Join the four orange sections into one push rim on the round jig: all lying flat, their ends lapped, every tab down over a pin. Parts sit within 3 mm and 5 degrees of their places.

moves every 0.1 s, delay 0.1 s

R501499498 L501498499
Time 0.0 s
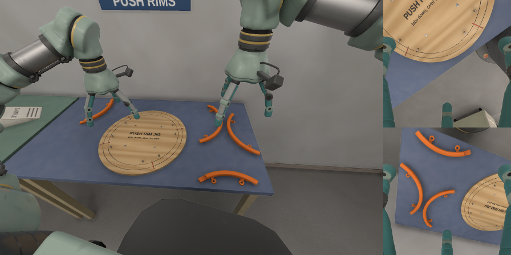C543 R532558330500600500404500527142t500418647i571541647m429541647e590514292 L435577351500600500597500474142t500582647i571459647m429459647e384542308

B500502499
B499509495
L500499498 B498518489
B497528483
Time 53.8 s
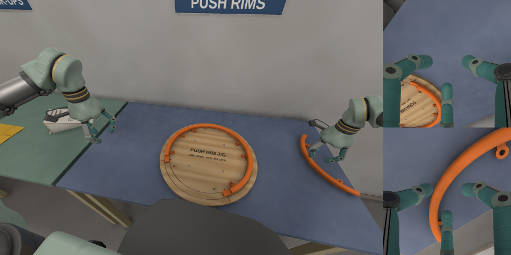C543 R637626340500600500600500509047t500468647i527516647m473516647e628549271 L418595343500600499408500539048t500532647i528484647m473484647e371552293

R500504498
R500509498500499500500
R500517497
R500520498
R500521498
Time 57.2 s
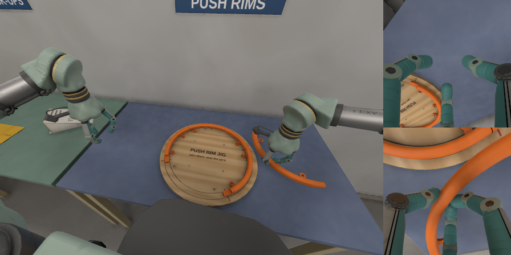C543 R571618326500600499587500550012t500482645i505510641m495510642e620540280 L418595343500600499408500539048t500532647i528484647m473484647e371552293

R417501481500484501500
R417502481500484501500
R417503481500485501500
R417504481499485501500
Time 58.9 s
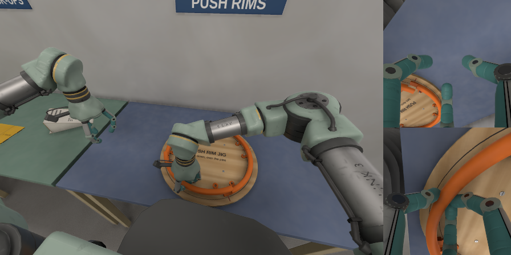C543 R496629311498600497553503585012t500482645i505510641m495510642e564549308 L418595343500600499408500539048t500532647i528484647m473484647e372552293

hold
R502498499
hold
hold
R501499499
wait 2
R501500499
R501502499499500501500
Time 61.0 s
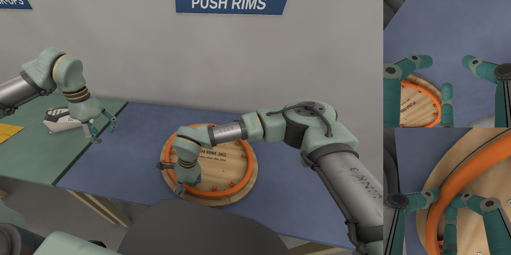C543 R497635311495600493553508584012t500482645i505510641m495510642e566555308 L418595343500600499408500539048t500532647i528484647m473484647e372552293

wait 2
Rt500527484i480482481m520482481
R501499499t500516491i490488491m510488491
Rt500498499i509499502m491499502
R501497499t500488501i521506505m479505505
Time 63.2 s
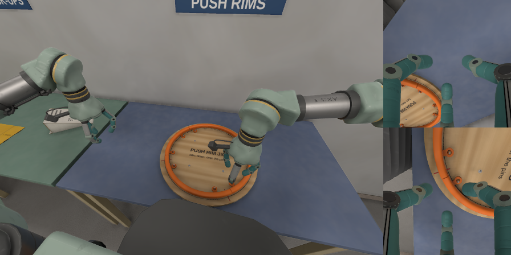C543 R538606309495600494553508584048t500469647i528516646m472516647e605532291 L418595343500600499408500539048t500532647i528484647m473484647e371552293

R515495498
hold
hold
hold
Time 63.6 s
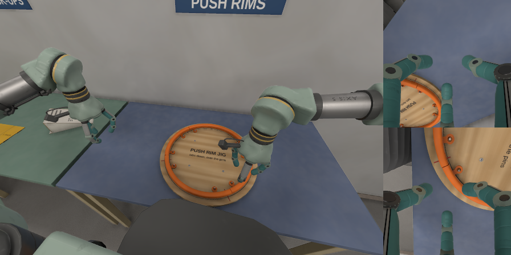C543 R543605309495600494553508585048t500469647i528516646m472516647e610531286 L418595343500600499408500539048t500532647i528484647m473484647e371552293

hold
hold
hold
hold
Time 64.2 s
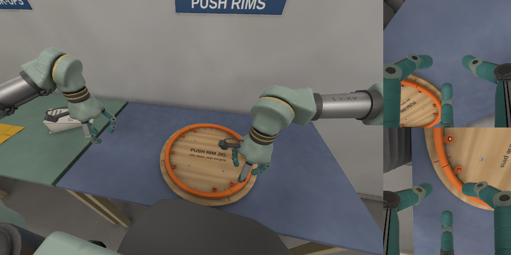C543 R544605309495600493553508584048t500469647i528516646m472516647e610531286 L418595343500600499408500539048t500532647i528484647m473484647e371552293

hold
hold
hold
hold
hold
hold
hold
hold
R501499499
done
